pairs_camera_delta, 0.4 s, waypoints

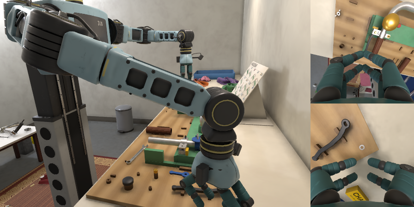R 118 221 396, 3 97 25, 67 17 -73, 20, tips 19 -18 109, 19 18 109, -19 18 109, -19 -18 109. L 167 -131 1045, 6 96 27, -5 27 -96, 0, tips 19 8 128, 19 -3 126, -19 -5 127, -19 6 127. Base. Camera 364, -6 -96 -26

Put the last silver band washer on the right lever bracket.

R: position x=+0 y=+0 z=+0 grip=+1 thumb thumb_x=+0 thumb_y=+0 thumb_z=+0 index index_x=+0 index_y=+1 index_z=+0 middle middle_x=+0 middle_y=+1 middle_z=+0 ring ring_x=+0 ring_y=+0 ring_z=-1 | L: position x=+0 y=+0 z=+0 rotation rx=-0.1 ry=+0.0 rz=+0.0 grip=+4 thumb thumb_x=+0 thumb_y=+4 thumb_z=+2 index index_x=+0 index_y=-5 index_z=+2 middle middle_x=+0 middle_y=-5 middle_z=+2 ring ring_x=+0 ring_y=+5 ring_z=+2 | base forward=+0 left=+0 turn_left=+0.0
